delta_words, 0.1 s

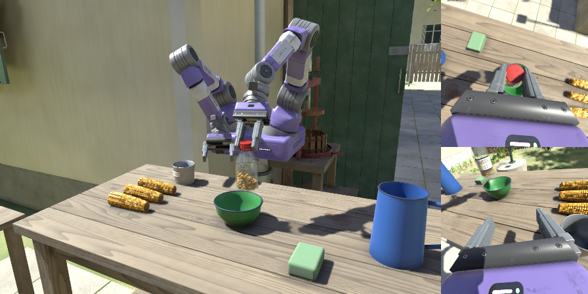R -22 349 1123, -6 34 -94, -100 0 6, 88. L 61 228 833, -24 75 -61, -93 2 38, 35. Camera 1252, -1 27 96, 100 4 0

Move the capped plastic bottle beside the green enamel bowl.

R right 0 L right 21 near 45 ccw 9 close 5
